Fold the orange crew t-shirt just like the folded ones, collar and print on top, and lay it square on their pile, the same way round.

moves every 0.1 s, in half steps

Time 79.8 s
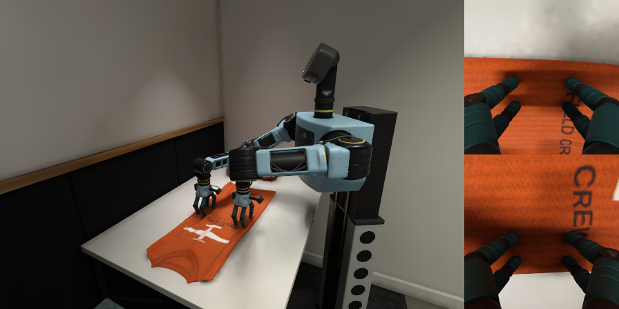C517 R464642491500600500453500412057t519464631i519537631m481537631r481463631e524586539 L508642467500600500453500412058t518537631i519463631m481463631r481537631e508553399

R501508498 L502508499
R502508499 L502508499
R502508499 L502510499
R502508501 L501510498
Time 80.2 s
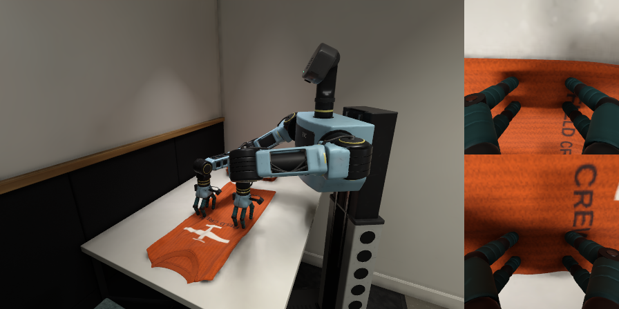C517 R464643491500600500453500412057t519463631i519537631m481537631r481463631e524587539 L508643467500600500453500412058t518537631i519463631m481463631r481537631e508554399

Rt500499500m500501500r500500501 L501510498
L501508498
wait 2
Rt500505500i500495500m500495500r500505500 Lt500495500i500505500m500505500r500495500
L501506498
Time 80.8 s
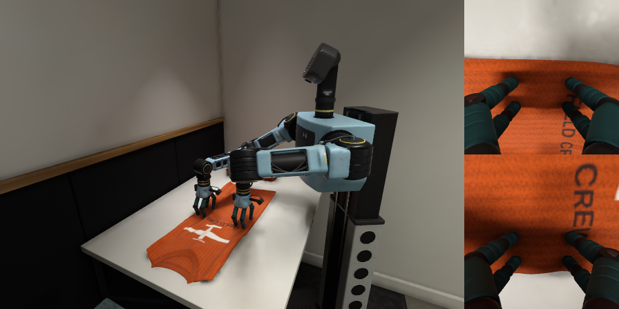C517 R464643491500600500453500412057t519464631i519537631m481537631r481463631e524587538 L508643467500600500453500412057t518537631i519463631m481463631r481537631e508554399

Rt500505500
Rt500505500i500495500m500495500r500505500 Lt500495500i500505500m500505500r500495500
Rt500505500i500495500m500495500r500505500 Lt500495500i500505500m500505500r500495500
Rt500505500m500495500r500505500 Lt500495500i500505500r500495500
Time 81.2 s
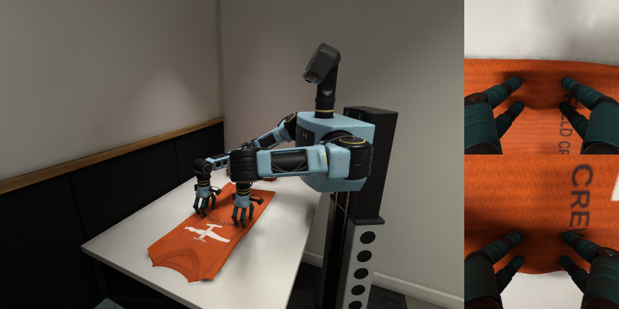C517 R464643491500600500453500412047t519469631i519532631m481532631r481467631e524587538 L508643467500600500453500412048t518532631i519468631m481468631r481532631e508554399

Rt500505500i500495500m500495500r500505500 L502508499t500495500i500505500m500505500r500495500
Rt500505500i500495500m500495500r500505500 Lt500495500i500505500m500505500r500495500
Rt500505500m500495500r500505500 Lt500495500i500505500r500495500
Rt500506500i500501500m500500499r500505500 L501506498t500495500i500500501m500500501r500495500
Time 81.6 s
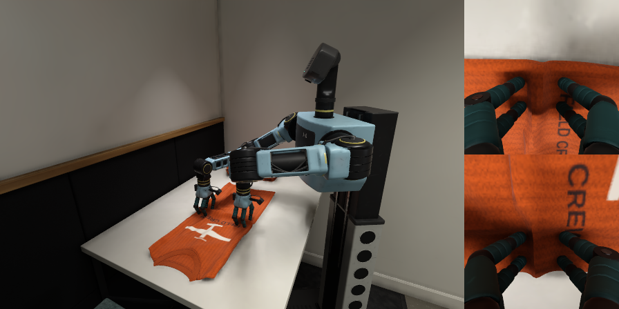C517 R464643491500600500453500412039t519474631i519529631m481529631r481471631e524587539 L508643467500600500453500412040t518527631i519471631m481471631r481528631e508554399

R502506499t500506500i500501500m500501500r500505500 Lt500495500i500499500m500499500r500495500
Rt500506500r500505500 L501508498t500495500r500495500
R501508498t500506500r500505500 Lt500495500r500495500
Rt500506500r500505500 Lt500495500r500495500
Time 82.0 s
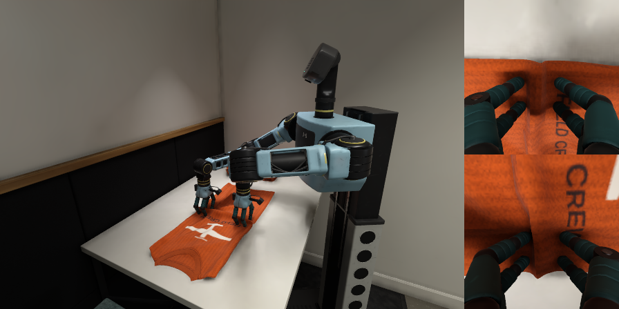C517 R464643491500600500453500412034t519479631i519530631m481530631r481476631e524587539 L508643467500600500453500412036t518523631i519470631m481470631r481523631e508554399

Rt500506500r500505500 L502506499t500495500r500495500
R501506498t500506499r500505500 Lt500495500r500495500
Rt500506499r500505500 Lt500495500r500495500
Rt500506500r500505500 Lt500495500r500495500
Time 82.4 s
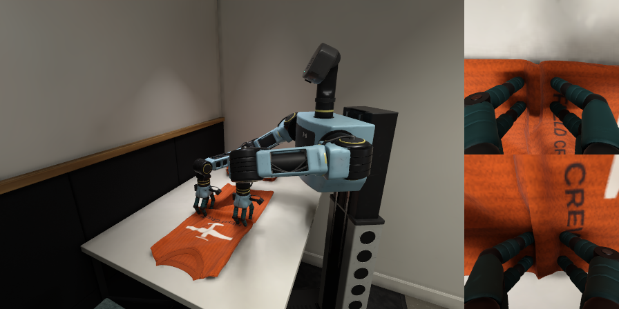C517 R464643491500600500453500412028t519485631i519530631m481529631r481481631e524587538 L508643467500600500453500412032t518518631i519470631m481470631r481519631e508554399

Rt500505500r500505500 Lt500494500r500495500
R502508499t500505500r500505500 L502508499t500494500r500495500
Rt500506500r500505500 Lt500494500r500495500
Rr500505500 Lt500494500r500495500
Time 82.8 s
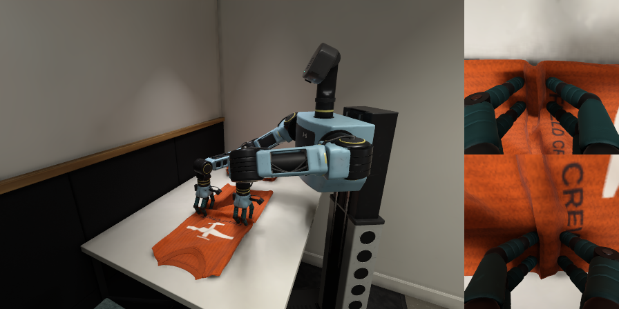C517 R464643491500600500453500412023t519491631i519530631m481530631r481487631e524587539 L508643467500600500453500412026t518512631i519470631m481470631r481514631e508554399

Rt500506499r500505500 Lt500494500r500495500
R501506498t500506499r500505500 Lt500494500r500495500
Rr500505500 L501506498t500494499r500495500
R501508498t500505500r500505500 Lt500494499r500495500
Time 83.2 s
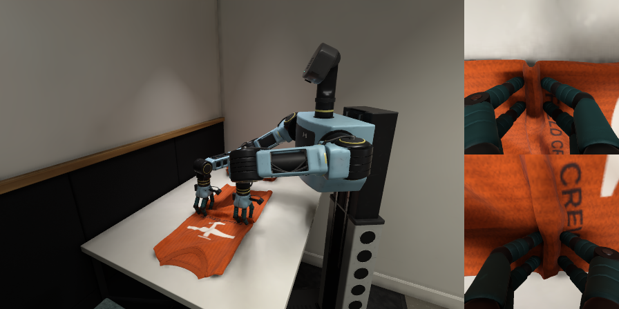C517 R464643491500600500453500412018t519496631i519530631m481530631r481491631e524587539 L508643467500600500453500412020t518506631i519470631m481470631r481509631e508554399

Rt500505500r500505500 Lt500494500r500495500
Rr500505500 L502508501r500495500
Rr500505500 Lr500495500
Rr500505500 Lr500495500
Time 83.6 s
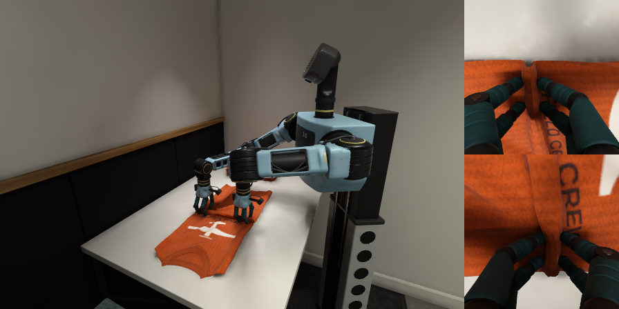C517 R464643491500600500453500412015t519499631i519530631m481530631r481496631e524587539 L508643467500600500453500412015t518501631i519470631m481470631r481504631e508554399

R501506498t500506497i500491499m500491499r500508496 L502506499t500494497i500509499m500509499r500492496
Rt500518489i500471491m500470490r500525483 Lt500482489i500530490m500530490r500475483
R501508498t500527479i500455477m500455476r500536467 L501508498t500473479i500545477m500545477r500464467
R502506499t500526478i500454472m500455472r500537464 Lt500473478i500546472m500544473r500464465
Ri500455473r500536465
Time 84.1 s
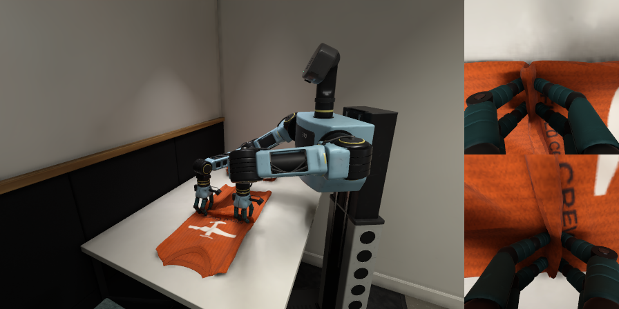C517 R464643491500600500453500412004t518504629i519524630m481523630r481502628e524587539 L508643467500600501453501412004t518496629i519476630m481478629r481497628e508554399

L502506499i500544473
R502508501
Lt501475479
L502508499
hold
hold
hold
hold
hold
R502508499
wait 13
R504504501 L501506496
R503502503 L502502494
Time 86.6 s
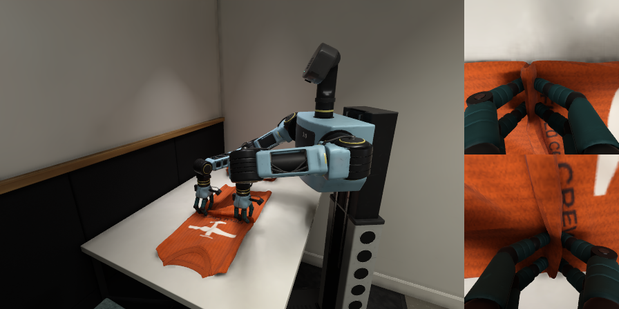C517 R464643491499600500453499412004t518504629i519524630m481523630r481502628e524587539 L508643467500600501453501412003t518496628i519477630m481478630r481496627e508554399

R505496506 L500496492
R506488508 L498490491498500501500
R507480511 L497480489
R509472511 L496472486
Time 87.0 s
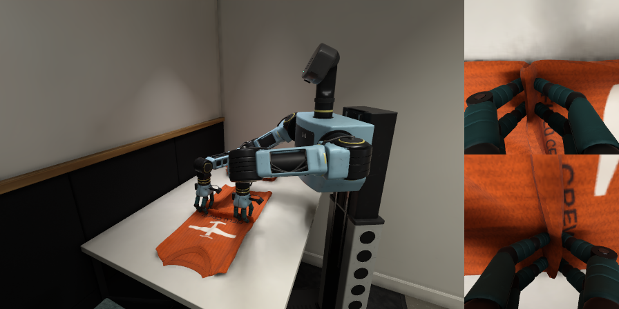C517 R464642492500600500453500412004t518504629i519524630m481523630r481502628e524586540 L508642466500600500453500412003t518496628i519477630m481478630r481496627e508553398

R509466511 L498466487
R507460511 L497462489498502499500
R505456506498502501500 L498456491493502502500
R503452503493500502500 L500452494491500503500
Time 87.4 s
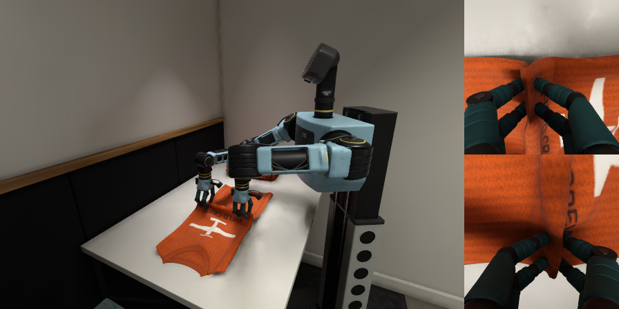C517 R465635494499600499453499412004t518504629i519524630m481523630r481502628e525584543 L507635464500600499452499412003t518496628i519477630m481478630r481496627e508549395

R502450501491500503500 L501448498488500507500
R502448499488500505500 L502446499488500507500
R502448499488500507500 L502444499488500507500
R502446499488500507500 L502444499488500507500
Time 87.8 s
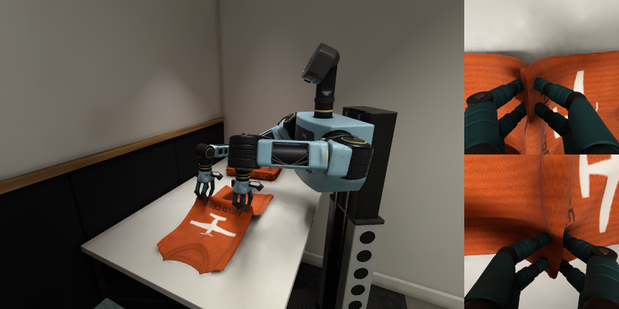C517 R465627494497600494453493412004t518504628i519524630m481523630r481503628e526582546 L506627464496600493452492413003t518496628i519477630m481478630r481496627e508543397

R501446498488500507500 L502444499486500506500
R501446496488502507500 L502442499486500506500
R501446496488502507500 L502442499485500508500
R501446496488500507500 L502442499487500509500
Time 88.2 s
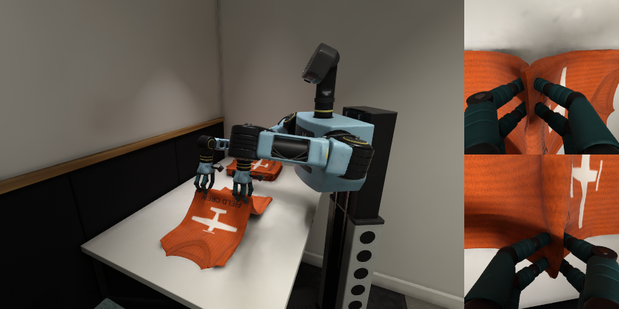C517 R465618494493599486453484413003t518504628i519524630m481523630r481503628e527580549 L506617464493599485453483414003t519496628i519477630m481478630r481496628e509537400

R501446498488500507500 L502444499487500509500
R501446496486500506500 L502444499488500507500
R501446496486500506500 L502444499486500506500
R499446496486500506500 L502444499485500508500
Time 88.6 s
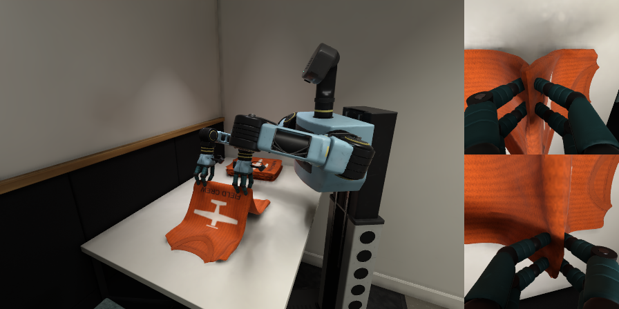C517 R465607493488597478454475415003t518505628i519524630m481523630r481503628e528579551 L506605464488597477454474415003t519496628i519477630m481478630r481496628e510531403

R500446494485500508500 L501444496485500508500
R500446494485500508500t500524480 L501444496485498508500
R500446494485500508500r500534466 L499442496485498508500
R500446494485500508500 L501442496483500507500
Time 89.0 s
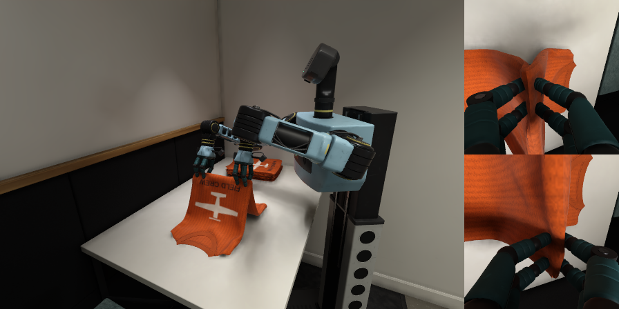C517 R464598492484594470455466417003t518505628i519525630m481523630r481504628e528577553 L506596463484594470455466417003t519496628i519477630m481478630r481497628e513526406

R500448494485500508500 L502444494483500509500
R500448494485500508500 L502446494485500508500e525456522
R500450494488500507500 L500448494485500508500e531448522
R500452492488500507500 L500450494487500509500e535444523
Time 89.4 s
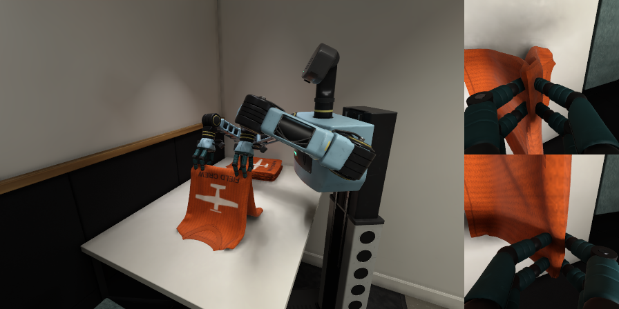C517 R464588492480590462457456421003t518505627i519525630m481524630r481504627e528575554 L506585463479590461457456421003t519496628i519477630m481478630r481497628e516519410

R498456491488500507500 L500454494488500507500e535448521
R498460493488500505500 L502460494488500507500e530460517
R500468494490500505500 L501466496490500505500e526468516
R499474496493500504500 L501472496493500504500e521474513
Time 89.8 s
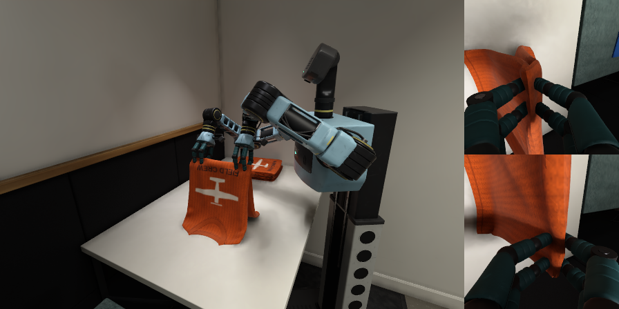C517 R463581490477587456459450424003t518506627i519525630m481524630r481504627e527574554 L505578462476586455459449425003t519496628i519477630m481479630r481497628e522512413

R501482496495500503500t500523481 L501480496494500505500e520478510
R501488496r500533467 L501488496e517482507
R503494497498500501500 L501494496e513488506
hold
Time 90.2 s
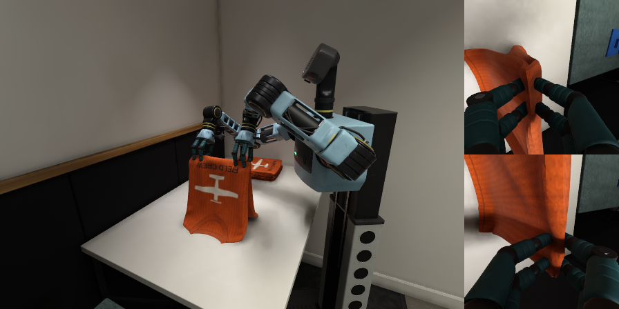C517 R463578490476585454459448425003t518506627i519525630m481524630r481504627e527574554 L505575462474584453460446426003t519496628i519477630m481479630r481497628e525508414

hold
hold
hold
hold
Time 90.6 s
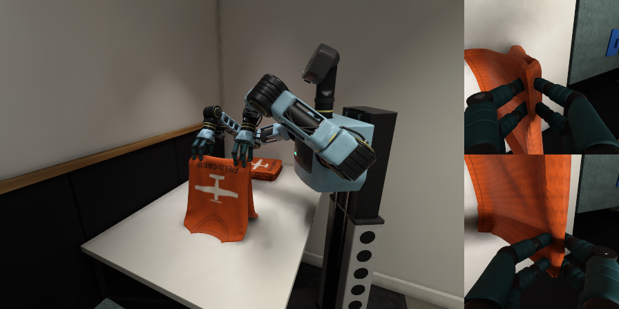C517 R463578490475585453460447425003t518506627i519525630m481524630r481504627e527574554 L505575462474584453460446426003t519496628i519477630m481479630r481497628e525508414

hold
hold
hold
hold
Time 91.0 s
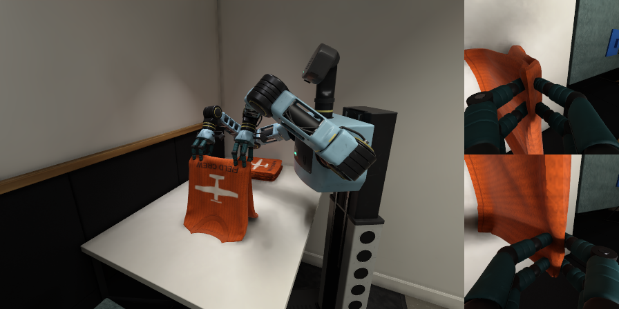C517 R463578490475585453460447425003t518506627i519525630m481524630r481504627e527574554 L505575462474584453460446426003t519496628i519477630m481479630r481497628e525508414

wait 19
L502500499
R502492499e498484501 L502492499e499490502
R502480499e498470501 L502480499e499478502
R502464499e498456501 L503464497e499462502
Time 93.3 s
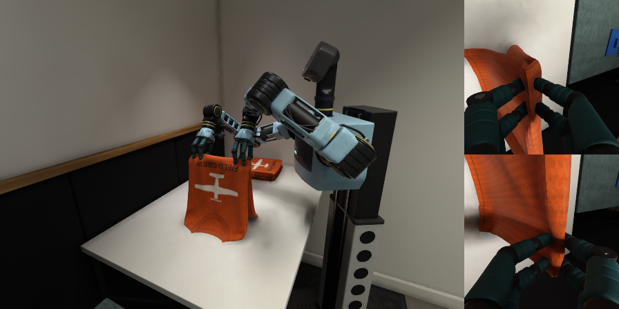C517 R463577490476585453460447425003t518506627i519525630m481524630r481504627e527572555 L505573462474584453460446426003t519496628i519477630m481479630r481497628e525507414

R503450497e496448499 L503452497e502452501
R503438497e493442496 L503440497e504444499
R503438497e493442496 L503438497e504444501
R502442499e495444496 L503442497e502446501
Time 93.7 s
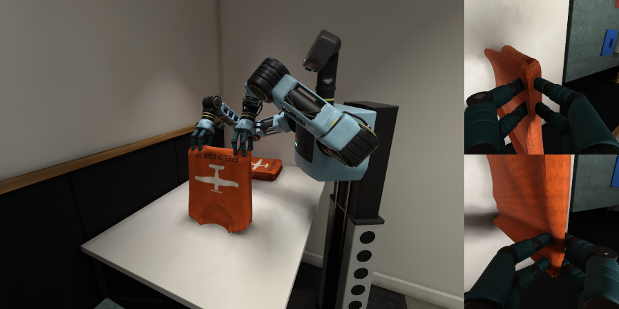C517 R463567490475585453460447425003t518506627i519525630m481524630r481504627e527563554 L505564462474584453460446426003t519496628i519477630m481479630r481497628e525498414

R502448499e497446497 L502448499e499448502
R502448499e497444497 L502448499e499448502
R503448497e497444497 L502448499e501446502
R503448497e496444499 L503448497e501446502
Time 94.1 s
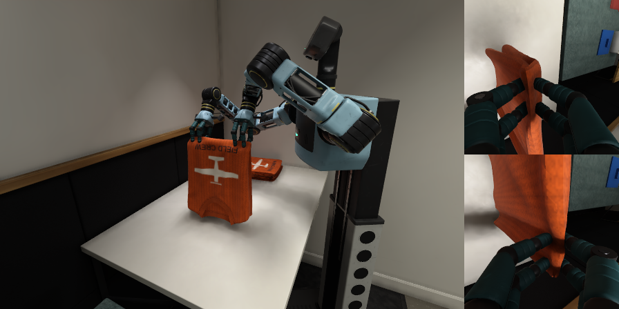C517 R463557490476585453460447425003t518506627i519525630m481524630r481504627e527554554 L505553462474584453460446426003t519496628i519477630m481479630r481497628e525489414

R503450497e498446499 L503452497e501448502
R502452499e498448499 L503452497e499450502
R502452499e499448498 L503452497e499450502
R502450499e499446498 L503450497e499448502
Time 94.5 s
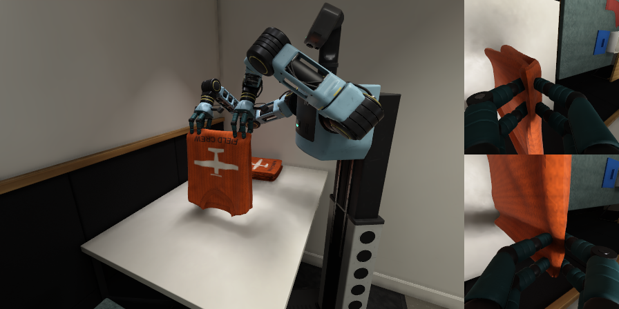C517 R463548490476585453460447425003t518506627i519525630m481524630r481504627e527545554 L505544462474584453460446426003t519496628i519477630m481479630r481497628e525480414

R503446497e497444497 L503448497e501446502
R505446497e496444499 L502448499e501446502
R505448497e496446499 L502448499e501448502
R502456499e500448500 L503456497e499452502
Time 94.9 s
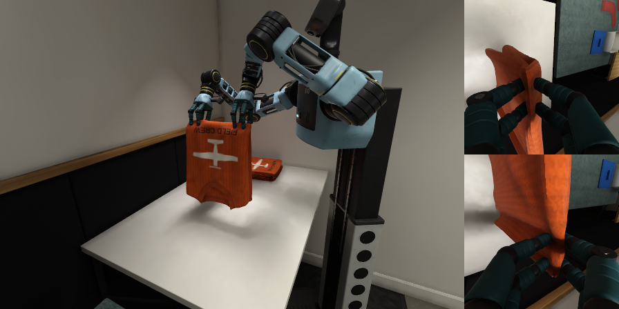C517 R463539490475585453460447425003t518506627i519525630m481524630r481504627e527536554 L505535462474584453460446426003t519496628i519477630m481479630r481497628e525471414

R502468499e502456501 L503468497e497458503
R502482499 L503482497
hold
hold
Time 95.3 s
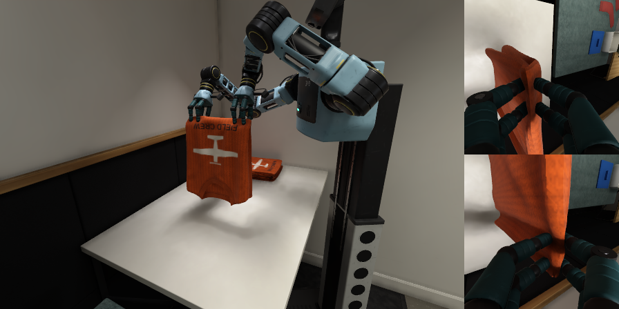C517 R463536490476585453460447425003t518506627i519525630m481524630r481504627e528531555 L505532462474584453460446426003t519496628i519477630m481479630r481497628e525466414

hold
hold
hold
hold
hold
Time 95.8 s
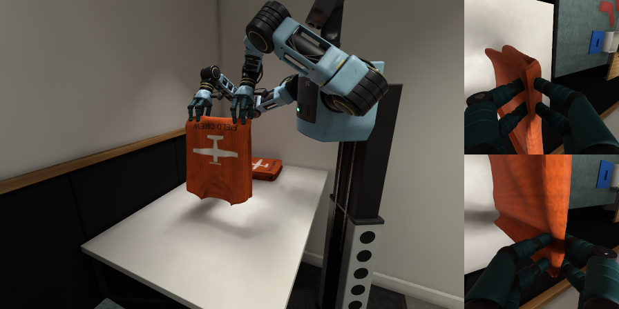C517 R463536490475585453460447425003t518506627i519525630m481524630r481504627e528531555 L505532462474584453460446426003t519496628i519477630m481479630r481497628e525466414

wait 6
R503500497500502500500 L501502496
R501500496499504502500 L498502493498502501500
R498500493499506504500 L491500487497506503500
R496500493497510503500 L486500483497508503500
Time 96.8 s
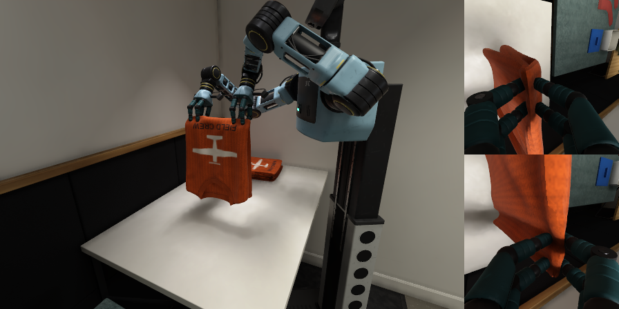C517 R462536490473584454458447426003t518506627i519525630m481524630r481504627e528531555 L504532461473584453459445427003t519496628i519477630m481479630r481497628e525466414

R495502490494512505500 L480500477494510505500
R493502489494516507500 L475500474494514507500
R491502489493518508500 L468500467491516508500
R489502488493520508500 L466500467491518508500
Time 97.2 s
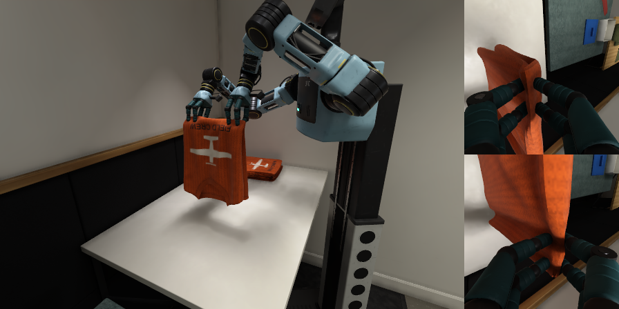C517 R461536489467582453454443431003t518506627i519525630m481524630r481504627e529532555 L499532457467581452455442432003t519496628i519477630m481479630r481497628e524465411

R488502486491522508500 L463500464491520508500
R488502484491522510500 L460500461491522508500
R486502483491524510500 L458500460491522508500t499475479
R486500483491524510500 L458500460491522510500
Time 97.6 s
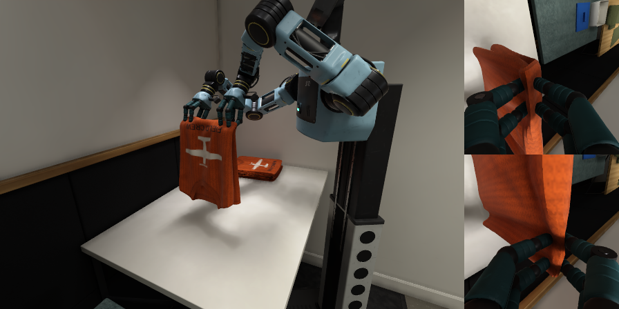C517 R457536486456578455448437442003t518506627i519525630m481524630r481504627e529534555 L491532450457577453449436442003t519496628i519477630m481479630r481497628e524463406

R486502483491524510500 L458500460491522510500
R488502484491522510500 L460500461491522510500
R488502484491522510500 L460500459491522510500
R488502484491524510500m500455472 L460500459491522510500
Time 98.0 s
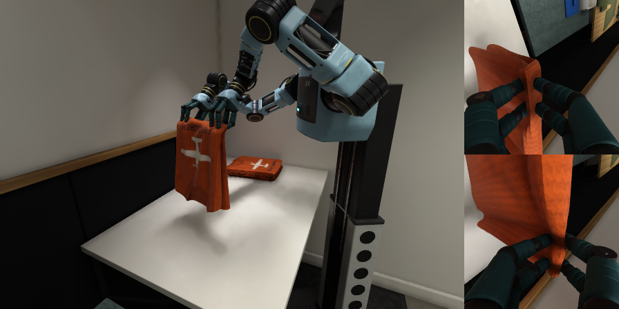C517 R454536484446573457445431452003t517506627i519525630m481524630r481504627e530536554 L483532444447572456446431452003t519496628i519477630m481479630r481497628e524462400

R488502484491524510500 L460502461491520508500
R488502486491522510500 L461502463491520508500
R488502486491520508500 L465500464491518508500
R489502486491518508500 L468500467493518508500
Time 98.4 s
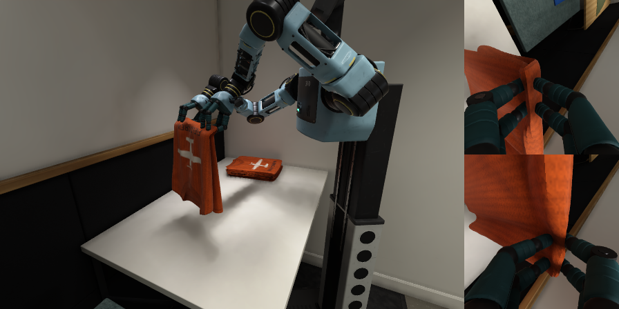C517 R451536482437568461443426463002t517506626i519525631m481524630r481504627e530538552 L475532438439567459444426462003t519496628i519477630m481479630r481497628e524461395

R491502489494518507500i500454472 L473500473494514507500
R494500492494514507500 L478500477494512505500
R498500493496510505500 L486500483497510503500
R500500494497508503500 L493500488
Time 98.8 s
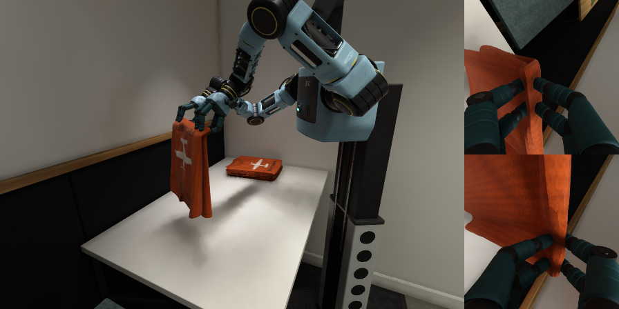C517 R450536481432564464443423470002t517507626i519525631m481524630r481504627e530540551 L471532435434565462444424468002t519496628i519477630m481479630r481497628e524461391

L498500493
L501502496498502501500
Rt502522483
L502502499
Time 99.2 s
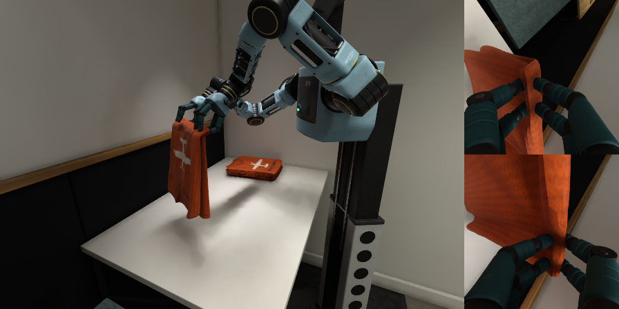C517 R449536480432564465443423471002t517507626i519525631m481524630r481504627e530540550 L471532434434564462444423469002t519496628i519477630m481479630r481497628e524461390

R502500499500500500500
R502500499
hold
hold
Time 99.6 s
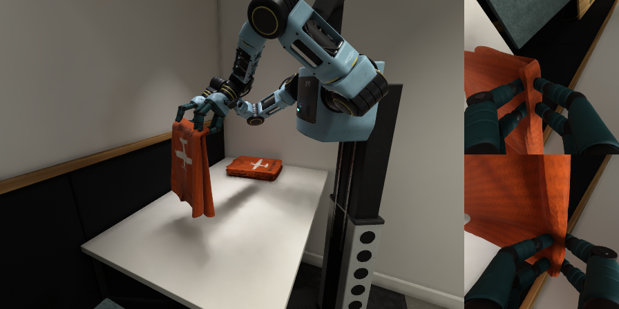C517 R449536480432564465443423470002t518507626i519525631m481524630r481504627e530540550 L471532434433564462444423469002t519496628i519477630m481479630r481497628e524461390

hold
hold
hold
hold
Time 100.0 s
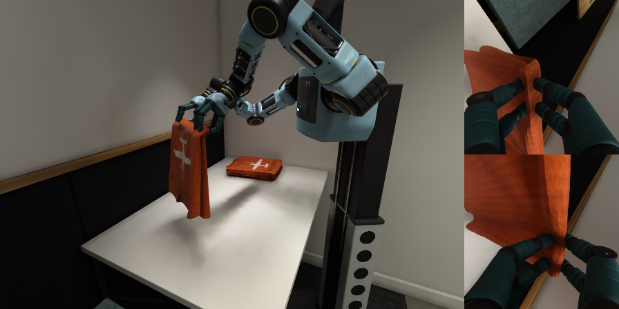C517 R449536480432564465443423470002t518507626i519525631m481524630r481504627e530540550 L471532434433564462444423469002t519496628i519477630m481479630r481497628e524461390

hold
hold
hold
hold
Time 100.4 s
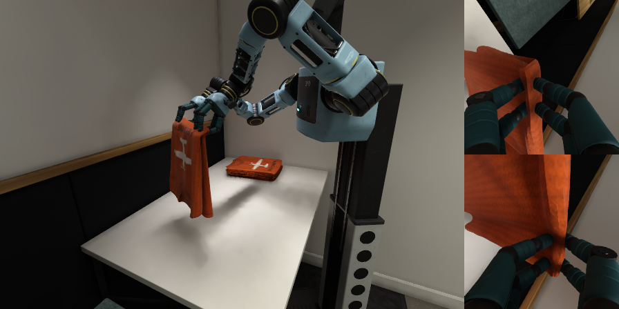C517 R449536480432564465443423470002t518507626i519525631m481524630r481504627e530540550 L471532434433564462444423469002t519496628i519477630m481479630r481497628e524461390

hold
hold
hold
hold
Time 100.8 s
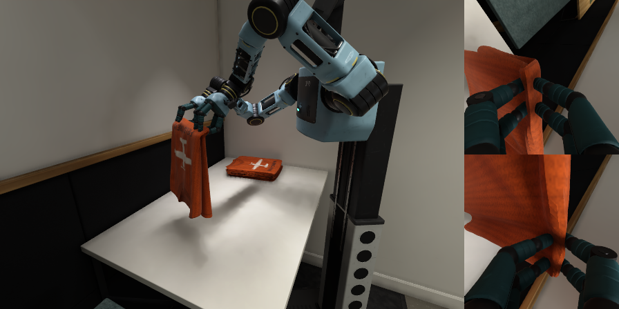C517 R449536480432564465443423470002t518507626i519525631m481524630r481504627e530540550 L471532434433564462444423469002t519496628i519477630m481479630r481497628e524461390

hold
hold
hold
hold
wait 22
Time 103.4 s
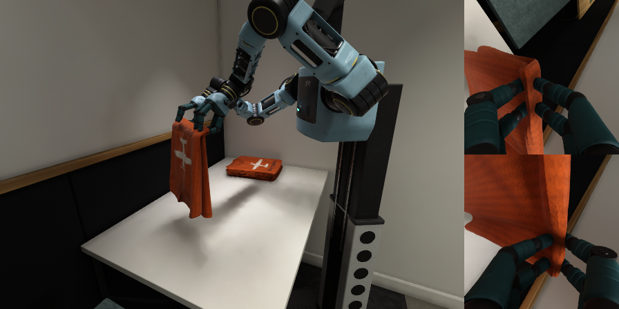C517 R449536480432564465443423470002t518507626i519525631m481524630r481504627e530540550 L471532434433564462444423469002t519496628i519477630m481479630r481497628e524461390

Re497508489
Re498534464
Re500558437
Re503570415
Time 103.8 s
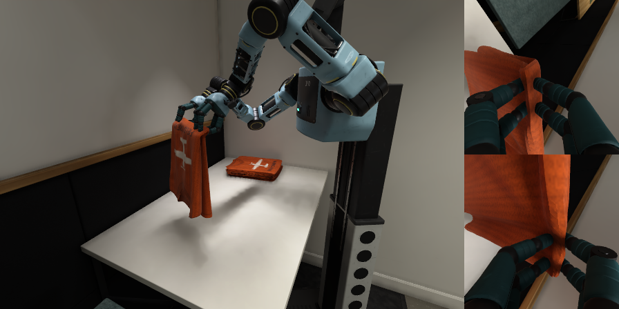C517 R449536480432564465443423470002t518507626i519525631m481524630r481504627e530545546 L471532435434564462444423469002t519496628i519477630m481479630r481497628e524461390

Re504570403
Re507562393
Re507554387
Re506538404
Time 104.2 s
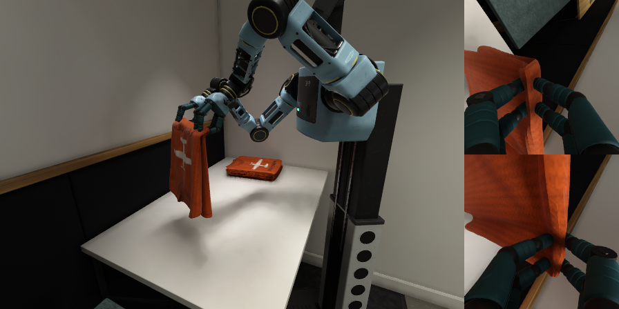C517 R449536480432564464443423471002t518507626i519526631m481524630r481505627e531557529 L471532434434564462444423469002t519496628i519477630m481479630r481497628e524461390

hold
hold
hold
hold
